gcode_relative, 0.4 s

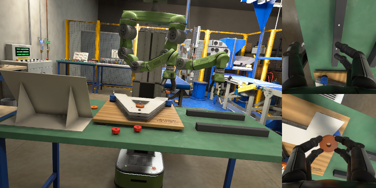R 326 144 150, 0 -2 -100, -35 94 -2, 30, tips 20 -23 146, 18 22 145, -18 22 145, -18 -23 146. L 345 486 160, -1 0 -100, 100 1 -1, 91, tips 19 23 146, 18 -84 143, -18 -84 142, -18 23 146. Base. Camera 1656 -19 402, -98 -2 -21, -4 100 8

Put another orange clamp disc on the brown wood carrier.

T1 G91 G1 X-6.0 Y13.5 Z-7.1 A0.0 B0.0 C0.0 S15.0
T1 M100 (thumb) -0.2 -1.3 -0.4
T1 M100 (index) 0.0 1.9 0.1
T1 M100 (middle) 0.0 1.0 0.0
T1 M100 (ring) 0.0 -1.0 0.1
T2 G91 G1 X0.0 Y0.0 Z0.0 A0.0 B0.0 C0.0 S90.6
